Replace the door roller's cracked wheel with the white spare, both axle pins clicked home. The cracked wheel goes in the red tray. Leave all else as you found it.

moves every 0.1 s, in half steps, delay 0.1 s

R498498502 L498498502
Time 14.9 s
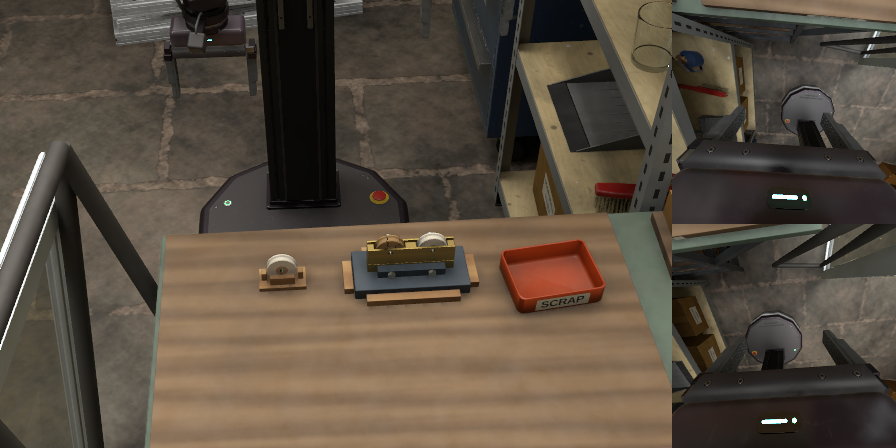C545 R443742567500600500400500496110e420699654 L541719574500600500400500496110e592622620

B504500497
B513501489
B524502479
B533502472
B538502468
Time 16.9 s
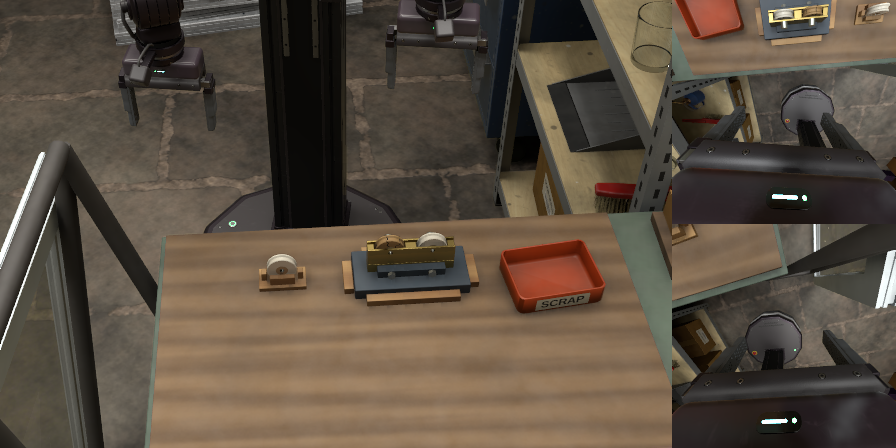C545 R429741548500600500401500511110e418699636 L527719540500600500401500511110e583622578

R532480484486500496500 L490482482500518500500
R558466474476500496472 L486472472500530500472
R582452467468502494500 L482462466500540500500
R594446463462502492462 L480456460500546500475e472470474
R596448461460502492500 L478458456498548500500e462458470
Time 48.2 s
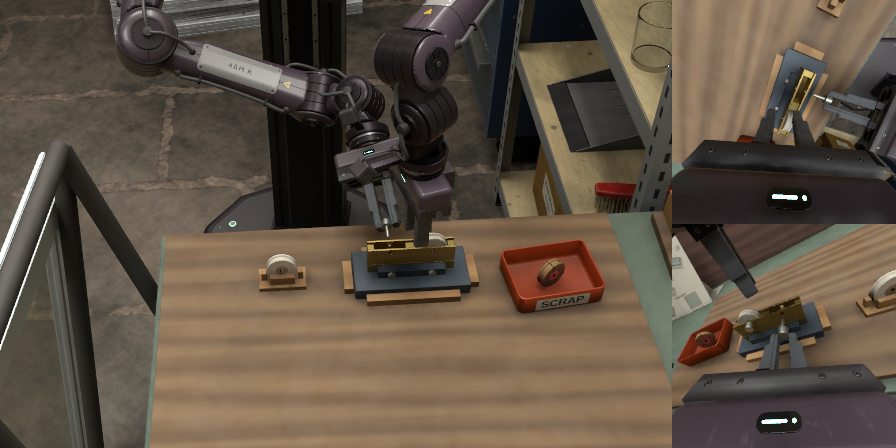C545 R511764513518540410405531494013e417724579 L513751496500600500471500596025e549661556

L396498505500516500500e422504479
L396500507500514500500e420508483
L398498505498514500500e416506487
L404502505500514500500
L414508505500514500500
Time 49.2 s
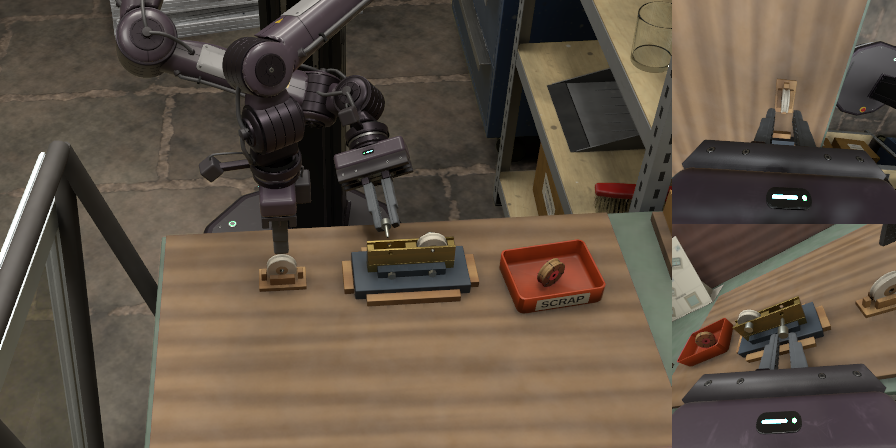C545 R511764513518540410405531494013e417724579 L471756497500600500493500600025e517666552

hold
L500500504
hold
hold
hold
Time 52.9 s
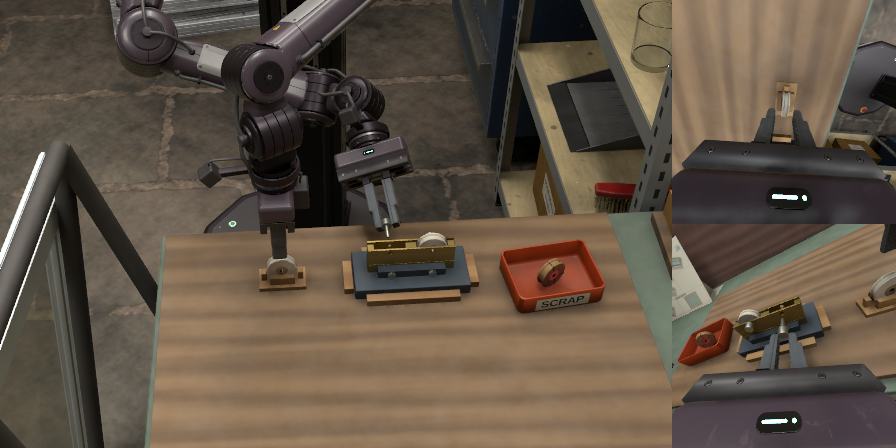C545 R511764513518540410405531494013e417724579 L471759497500600500493500600025e517667552

L502536508
L502532506
L500522504498500500500
L500514504
hold
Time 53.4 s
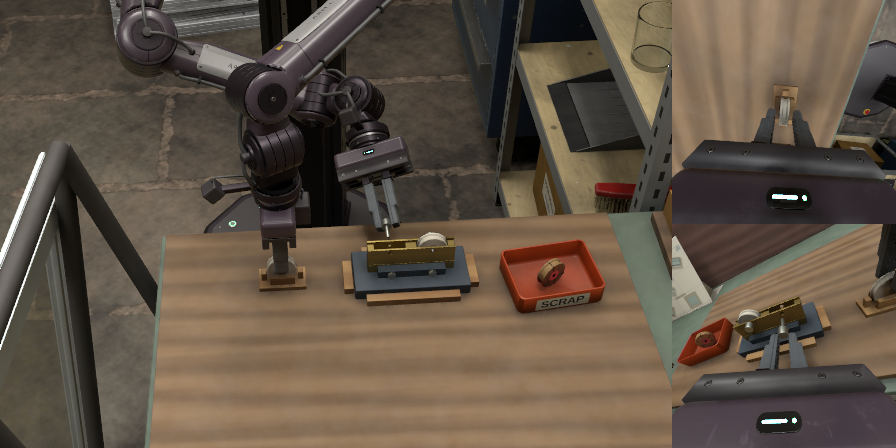C545 R511764513518540410405531494013e417724579 L471766497500600500493500600025e517672552

hold
L500498502500500500475
hold
hold
hold
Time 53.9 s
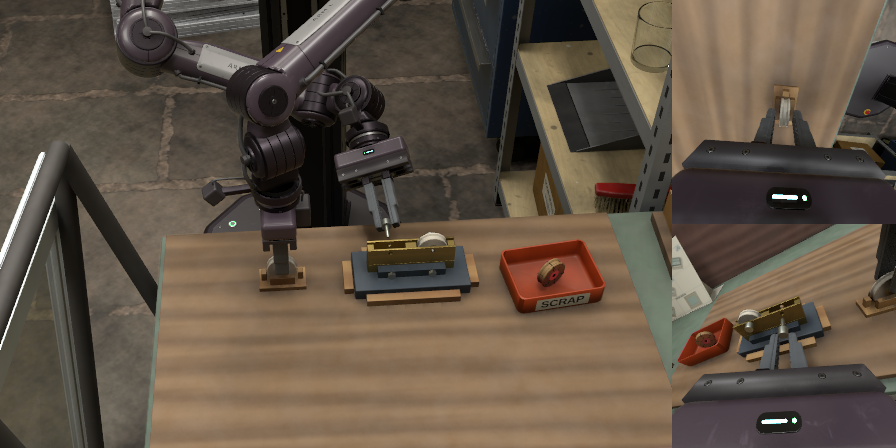C545 R511764513518540410405531494013e417724579 L471767497500600500493500600015e517672552

hold
hold
L498494504
L498476504
L502456504
L512438504
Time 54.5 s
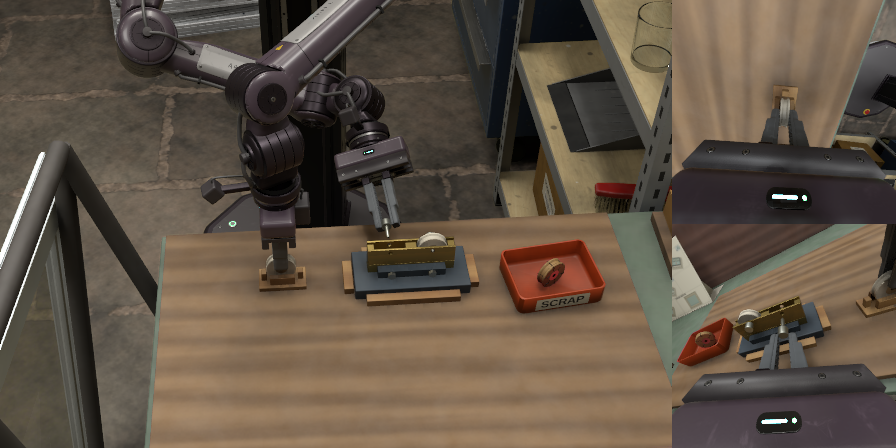C545 R511764513518540410405531494013e417724579 L471763497500600500493500600013e518669552

L524428504504500500500
L546436506508500500500e524462506
L568454507510500500500e538468506
L588474507510500500500e546484502
L598490507512500500500e544486504
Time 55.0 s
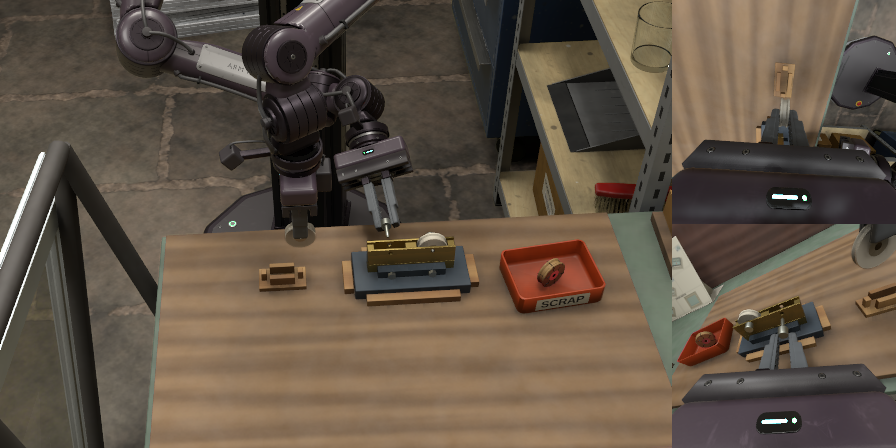C545 R511764513518540410405531494013e417724579 L483748498499600505494495600013e529660553

L596498509512500500500e538486506
L586498509512500500500e526494504
L570500507510500500500
L554504504506500500500
L536508506504500500500
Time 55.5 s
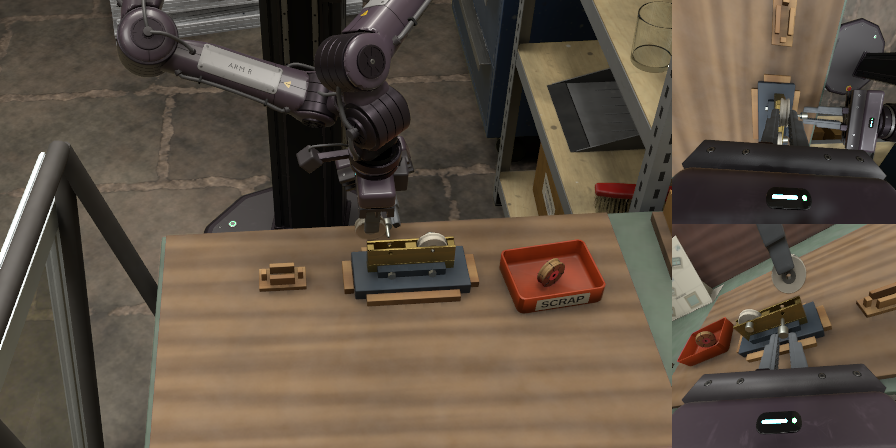C545 R511764513518540410405531494013e417724579 L506748499499599515494485599013e538658555

L520510504
L508508504502500498500
hold
hold
hold
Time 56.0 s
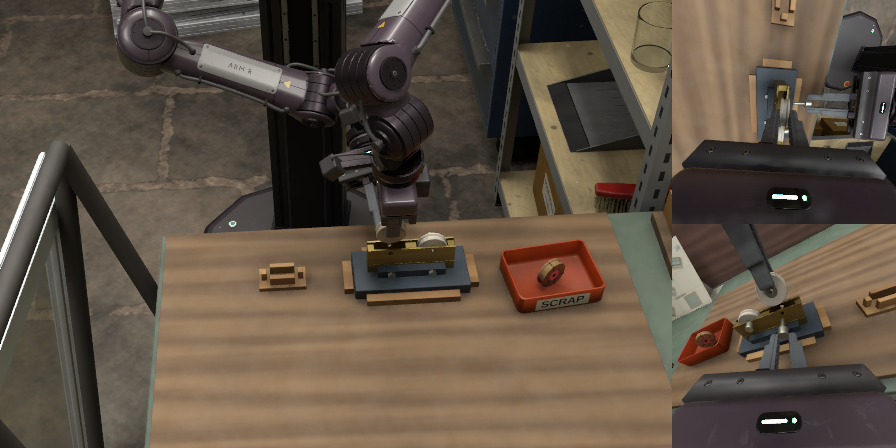C545 R511764513518540410405531494013e417724579 L511750499499598518494482598013e538659554

hold
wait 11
L500500504
L500504502
R498498500 L498508502498500502500
R498498498 L498508502
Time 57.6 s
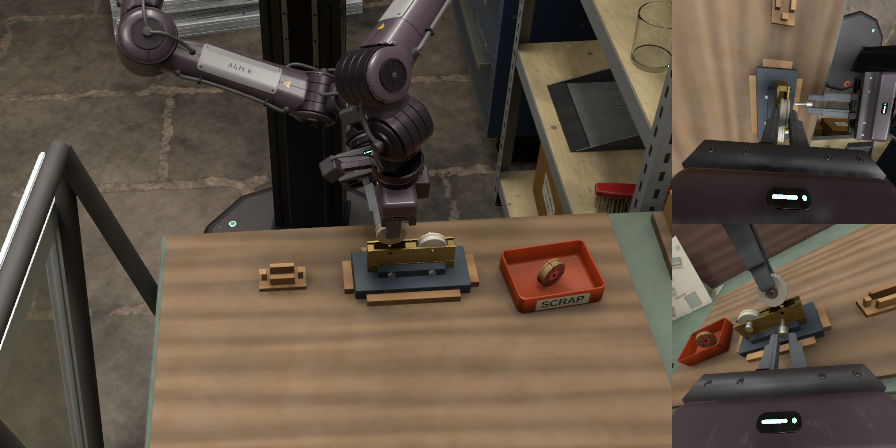C545 R511764513518540410405531494013e417724579 L511751499498599517494483598013e539659554

R498498498 L500506502
L500504498
R498498500 L498504498496500498500
R498498500 L498504504490500498500
R500498500 L498504506486500500500
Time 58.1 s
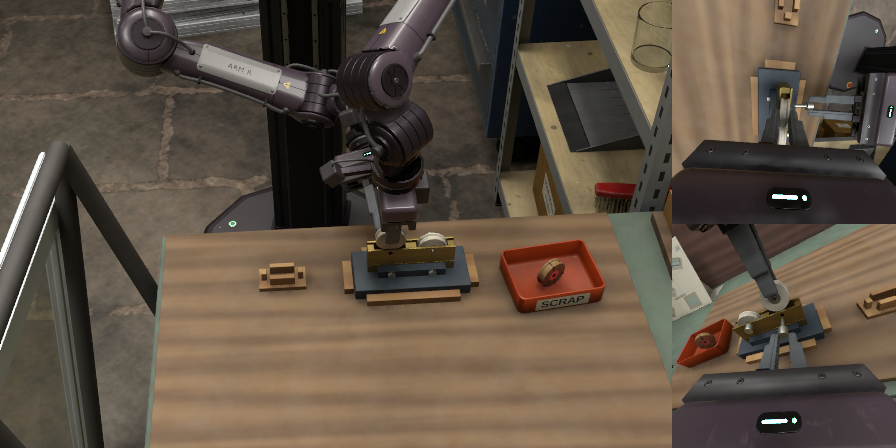C545 R511764512518540410405531494013e417724579 L511753499499599514494486599013e541660555

R500498498 L500504506486500500500
L500506506486500498500
R498498500 L498504508486500498500
R498498500 L496506506488500500500
R498498500 L498508506
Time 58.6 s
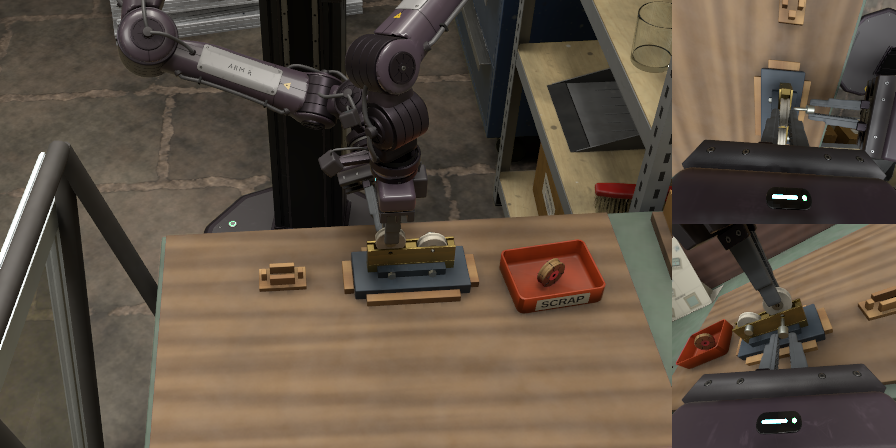C545 R511764511518540410405531494013e417724579 L511755500500600501493499600013e550659557

R498498500 L498508504498500500500
R498498498 L498508504
R498498498 L498510504
L498510504
R500498498 L498508502
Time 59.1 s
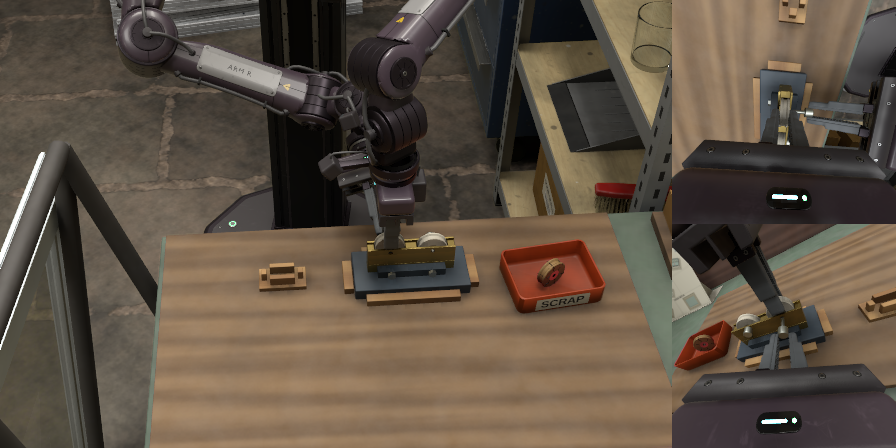C545 R511764510518540410405531494013e417724579 L511758500500600500493500600013e551661557

R500498494 L500506502
R498496492 L500504502
R498496492
R498498492
R498498490500500500500
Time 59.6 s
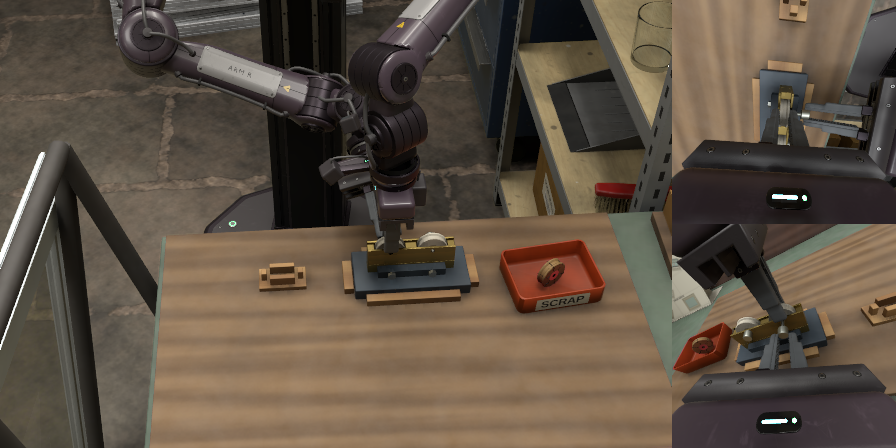C545 R511764508518540410405531494013e418725579 L511760500500600500493500600013e550661557

R498498492
hold
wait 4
L496500502
hold
hold
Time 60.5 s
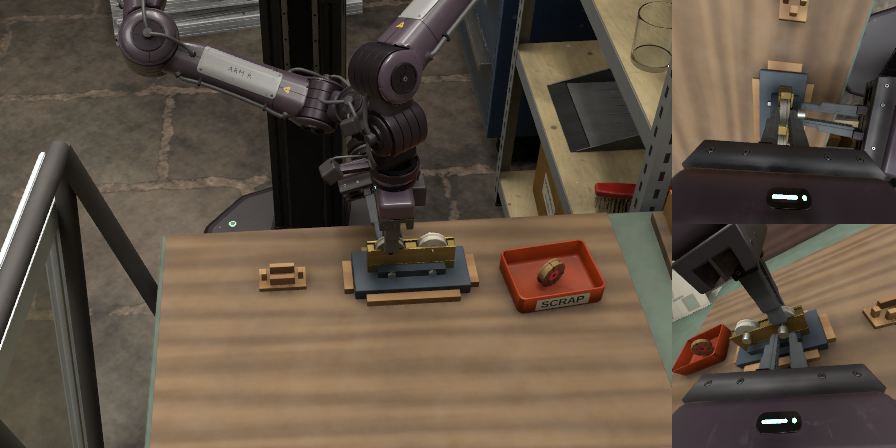C545 R511764507518540410405531494013e418725580 L511760500500600500493500600013e550661557

R498498496 L496500506
R498498490 L496500508
R498498486 L498500510
R496498482 L496500514
R494496480 L496500518
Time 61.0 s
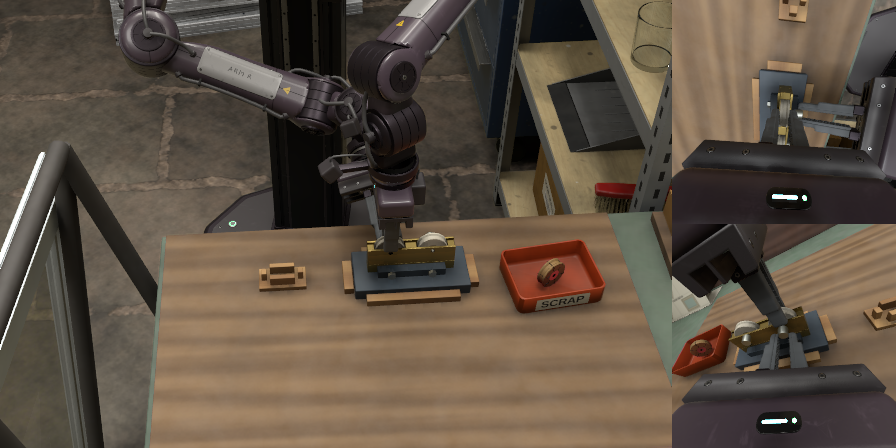C545 R511764505519540410405531494013e418725580 L511760500500600499493501600013e551661557

R492496486 L496500520
R492496486 L496500522
hold
hold
R496496492 L496500512
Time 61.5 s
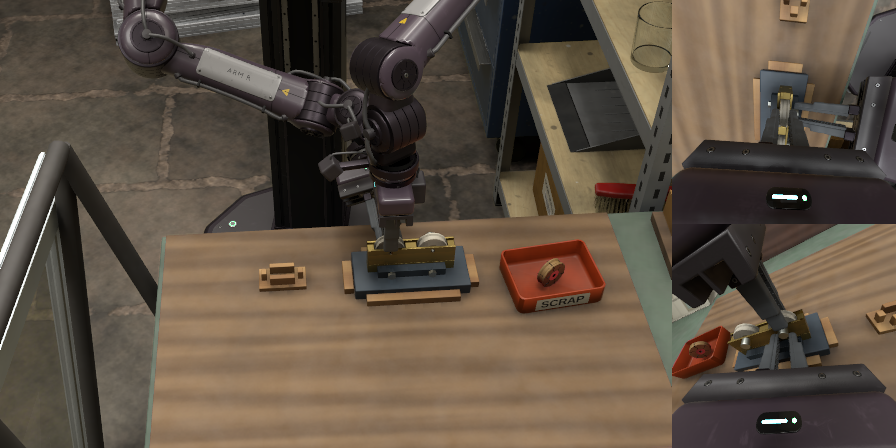C545 R511764504519541411405531494013e418725580 L511759500500600497493503600013e552661558

R498498498 L496500506
R498498502 L498500502
R498498504 L498500500
R498498506
hold
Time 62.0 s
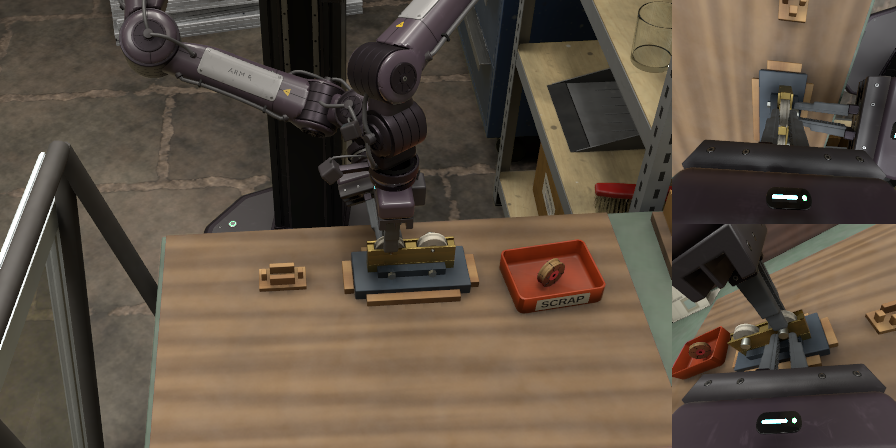C545 R511764504518540410405531494013e418725580 L511760500500600500493500600013e550661557

hold
R498498506500500500512 L498498500498500500511
hold
hold
hold
hold
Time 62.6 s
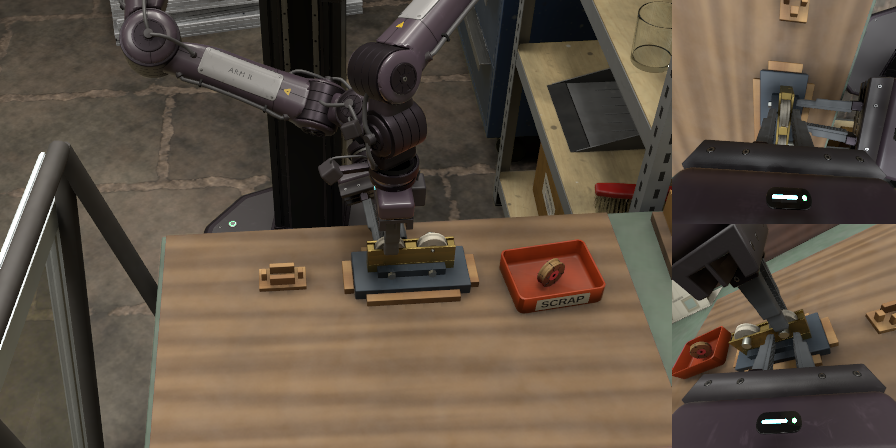C545 R511764505518540410405531494025e418725580 L510760499500600500493500600024e550662557

hold
R500496504 L498498504
R498492516 L498484504
R496488532500500500515 L498464504500500500516
R496486546e488490492 L498446504e494472506
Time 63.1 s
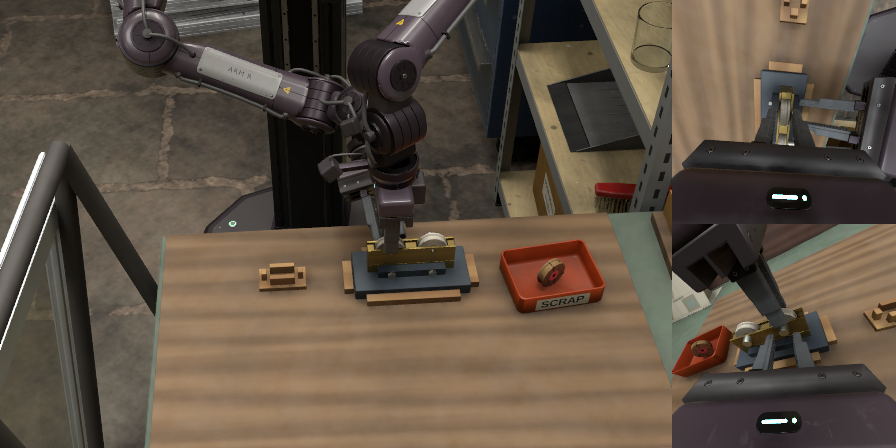C545 R511763508518540410405531494025e417725580 L510756499500600500493500600024e551660557

R496482556 L500436504
R494484550 L498444502
R496488536 L498460502
R498494518 L498480502
hold
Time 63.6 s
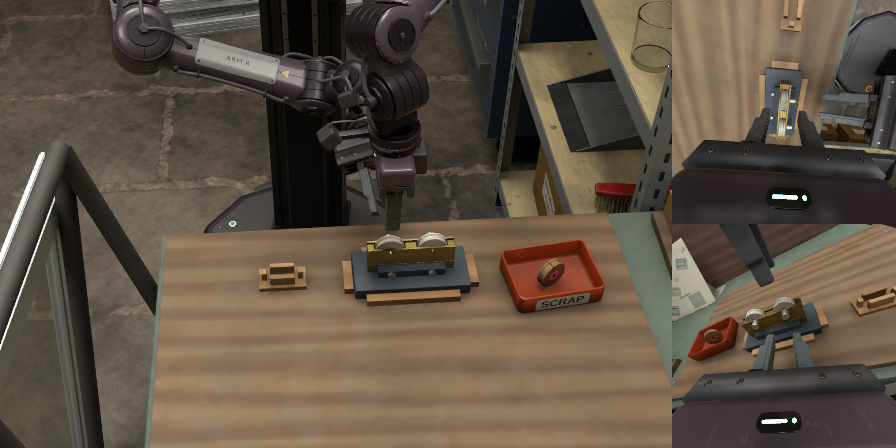C545 R510760518518540410405531494026e416721577 L510744499500600500493500600040e551654560

hold
hold
R498498504
hold
hold
hold
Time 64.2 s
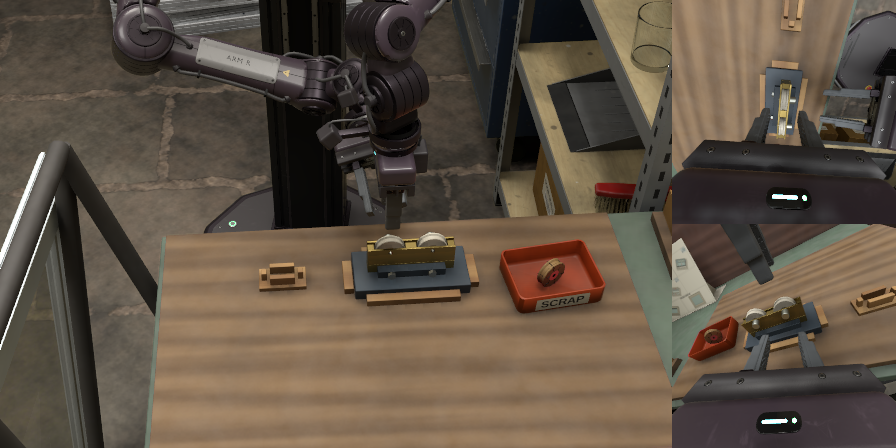C545 R510760518518540410405531494040e416721577 L510744499500600500493500600040e551654559

hold
hold
hold
hold
hold
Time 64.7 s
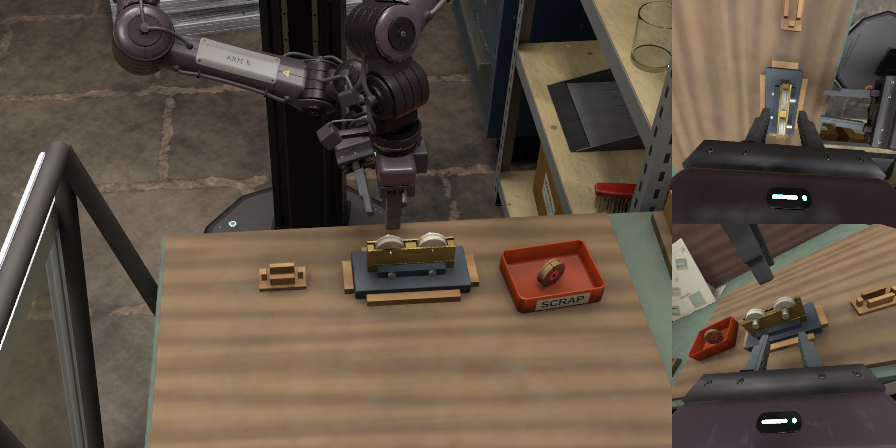C545 R510760518518540410405531494040e416721577 L510744499500600500493500600040e551654559

hold
hold
hold
hold
hold
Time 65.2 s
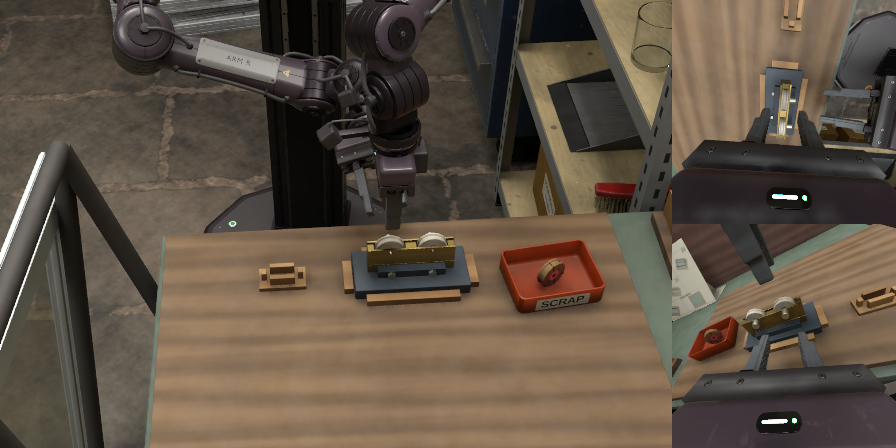C545 R510760518518540410405531494040e416721577 L510744499500600500493500600040e551654559

done
